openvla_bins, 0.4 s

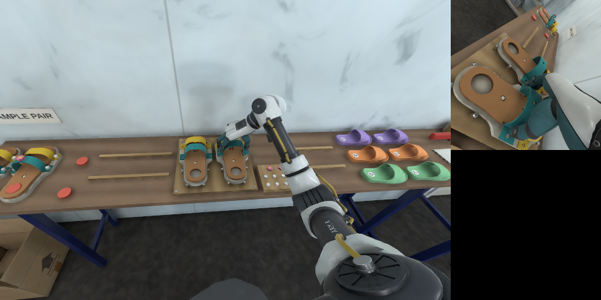R 33 -8 736, -7 57 82, -99 5 -12, 79, tips 17 1 124, 24 95 126, 6 95 125, -11 43 56, -22 42 51. Base. Head -30 40. Camera 583, 5 -71 -71

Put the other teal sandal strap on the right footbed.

126 131 130 131 127 124 170 127 125 129 128 130 128 128 130 128 128 128 128 128 128 128 128 128 128 128 128
